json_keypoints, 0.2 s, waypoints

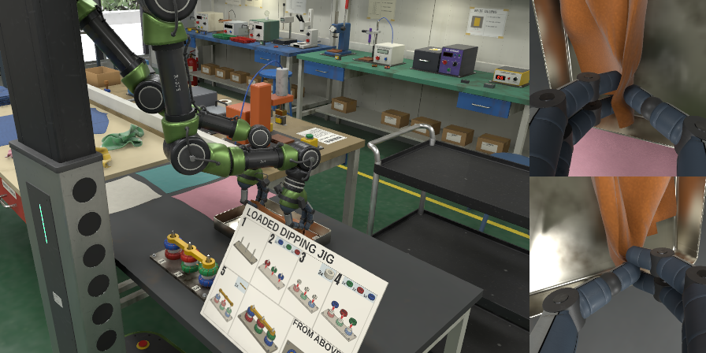R 412 -377 77, 29 -5 -96, 94 -16 29, 0, tips 0 9 139, 12 15 145, -12 18 145. L 445 -176 77, 29 -4 -96, -94 16 -29, 0, tips 0 14 144, 12 -5 145, -12 -3 146. Base. Camera -626 -1132 814, 69 60 -41, 66 -75 2
{"right": {"points": [377.9, -371.1, 191.6, 402.7, -375.1, 73.8, 421.6, -378.2, 79.6], "thumb": [0.0, 9.2, 139.4], "index": [11.5, 15.5, 145.5], "middle": [-11.5, 18.4, 144.9]}, "left": {"points": [410.8, -170.5, 191.5, 435.7, -174.2, 73.8, 454.8, -177.3, 79.7], "thumb": [0.0, 13.6, 143.8], "index": [11.5, -4.6, 145.3], "middle": [-11.5, -3.0, 145.9]}, "base": [0.0, 0.0, 0.000]}

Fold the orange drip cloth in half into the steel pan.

{"right": {"points": [372.9, -369.7, 186.9, 396.7, -374.4, 68.9, 415.6, -377.5, 74.6], "thumb": [0.0, 18.6, 133.3], "index": [11.5, 1.7, 139.6], "middle": [-11.5, 8.0, 140.9]}, "left": {"points": [406.9, -170.4, 187.2, 429.8, -173.5, 69.1, 448.8, -176.6, 74.5], "thumb": [0.0, 11.1, 142.9], "index": [11.5, -3.3, 144.7], "middle": [-11.5, -0.6, 145.1]}, "base": [0.0, 0.2, 0.000]}
